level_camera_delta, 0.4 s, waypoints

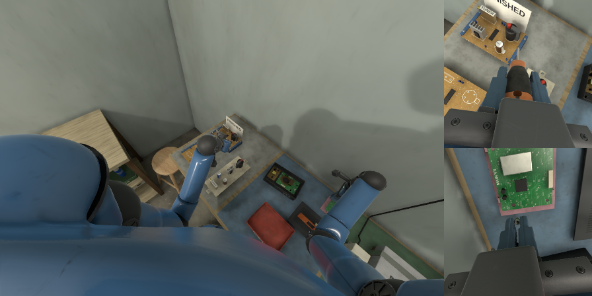R 568 758 215, 0 100 0, -74 0 -67, 8. L 18 595 441, 32 73 60, 89 0 -46, 33. Base. Camera 1622, 0 83 56, 100 0 0

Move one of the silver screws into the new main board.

R505514496500500499498 L500500500500500500490 B500500500
